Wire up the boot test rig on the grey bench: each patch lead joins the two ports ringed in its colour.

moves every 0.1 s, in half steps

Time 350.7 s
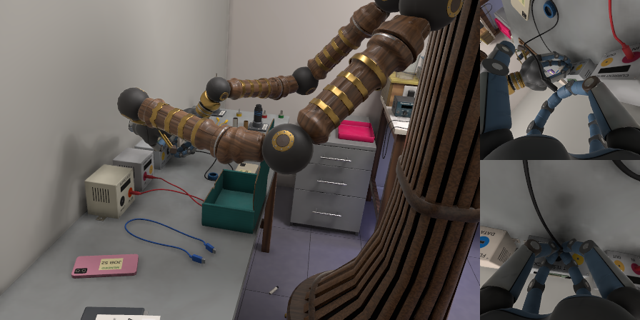C525 R450655602449585510438472427008t500487679i514503679m499515680r485497678e569599658 L447623563516557580488582444000t500507663i616500677m500492663r384500677e529588458

R494498502m501470480
hold
R498500501
hold
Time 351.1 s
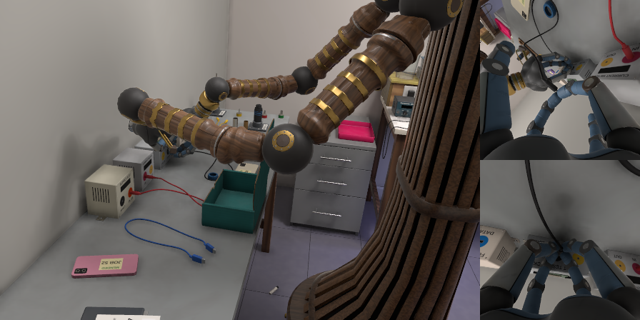C525 R449655602449585510438472427008t500487679i514503679m499515680r485496678e569598658 L447623563516557580488582444000t500507663i616500677m500492663r384500677e529588458

hold
R496498502t500522485i468497477m501466475r531504478
R494498502t500529479i459497467m501457465r540504468
R491500504t500530478i458497466m501456464r541504467
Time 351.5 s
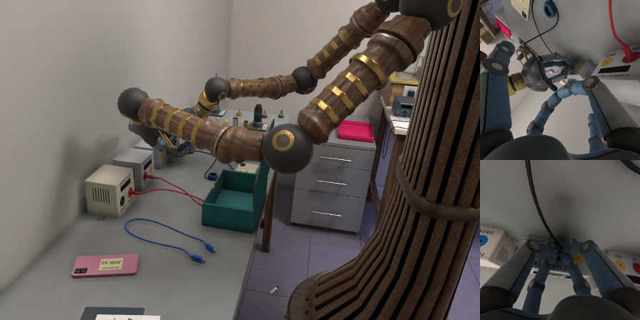C525 R449655602449586510438472427007t500488678i514504678m499514679r486496678e568598658 L448623563516557580488582444000t500507663i616500677m500492663r384500677e529588458

R489500505m501456463
R487500505
R483500507i458496465
R480500508
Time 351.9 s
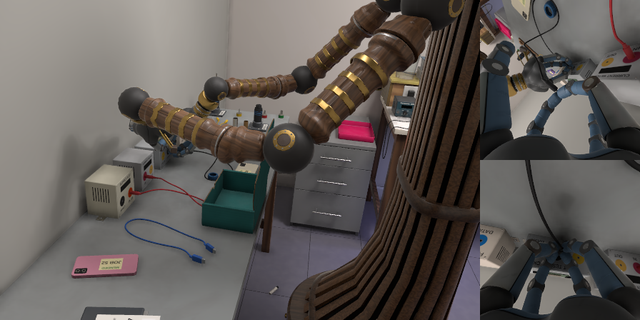C525 R448655602449586510438472427006t500487678i514504678m500513679r487495677e568598657 L448623563516557580488582444000t500507663i616500677m500492663r384500677e529588459

R478502509
R478502509
hold
hold
hold
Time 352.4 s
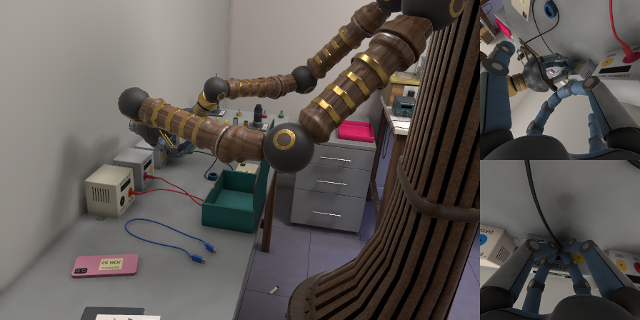C525 R448655602449585511437472427006t500487678i514503678m500513678r487494677e567598657 L448623563516557580488582444000t500507663i616500677m500492663r384500677e529587459

R486500508
R492500506
R493500505
R493500505
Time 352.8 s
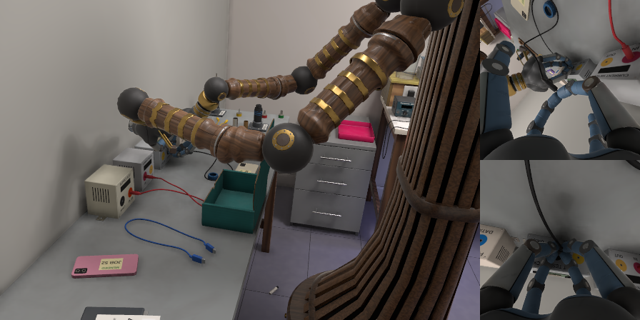C525 R448655602449585511437472427006t500487678i514503678m499513679r487494677e568598657 L447623563516557580488582444000t500507663i616500677m500492663r384500677e529588459

R493498505
hold
hold
R497500503t500516490i477498485m500476485r522503486
R502498504t500499500i499500500m500499500r501500500
